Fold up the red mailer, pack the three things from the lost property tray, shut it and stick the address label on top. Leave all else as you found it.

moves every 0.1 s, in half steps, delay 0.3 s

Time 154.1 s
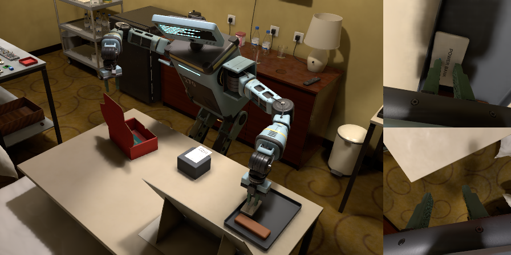C534 R390733689500600500420500439050e394675765 L565769510500600500582500443020e599696576

L512512493
L519512488
L522512485
L517506489
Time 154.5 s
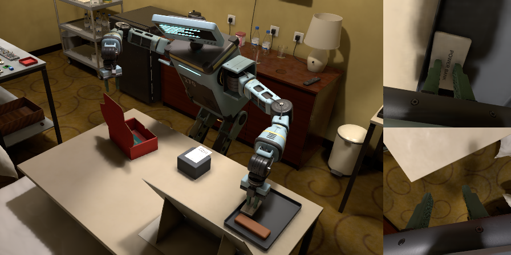C534 R390733689500600500420500439050e394675765 L565771509500600500582500443020e598697576

L511498496
L504482499500500500540
L498462501499500503540
L497460503499500503540
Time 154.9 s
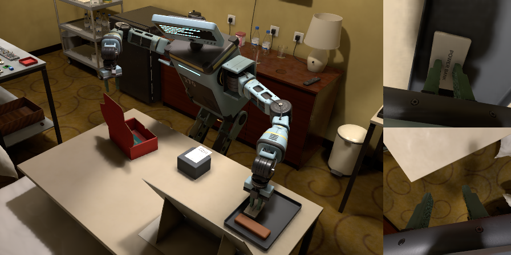C534 R390734689500600500420500439050e394675765 L568771507500600500582500443020e597697575

L499480503500500500536
L500496500
hold
hold
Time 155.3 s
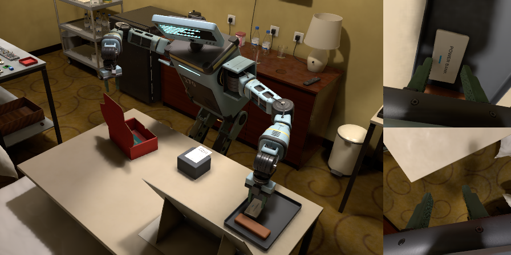C534 R390733689500600500420500439050e394675765 L568766507499600500582500443055e599696576

hold
hold
L499510498500500500492
L499520496
L499536498
